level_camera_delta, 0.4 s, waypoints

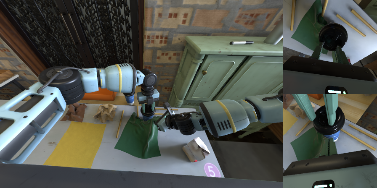R 81 514 300, -50 70 51, 71 0 71, 2. L 41 463 333, 6 99 -16, 97 -2 25, 44. Base. Head 3 45. Camera 628, 0 71 71, 100 0 0

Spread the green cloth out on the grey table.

R510495505501492500498 L496513499499500502499 B499500500
